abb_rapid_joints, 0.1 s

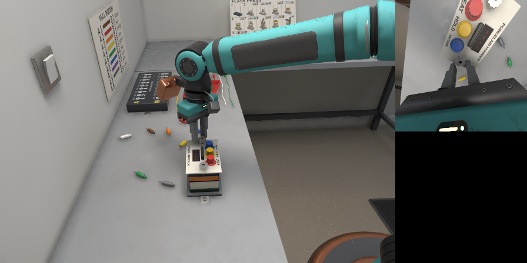R joints 5 2 103 0 75 23, 670 -50 905, 0 0 -100, 47 88 0, 23. Base. Camera 422 575 1372, 31 -77 -56, -94 -35 -4
MoveAbsJ [4.8,2.2,103.2,0.3,74.7,23.2], vmax, fine, tool0;
g_MoveTo 23.4;
Set_base [0.0,0.0,0.0];

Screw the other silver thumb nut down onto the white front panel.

MoveAbsJ [3.5,1.0,104.5,0.1,74.5,24.5], vmax, fine, tool0;
Set_base [0.0,-0.2,0.0];
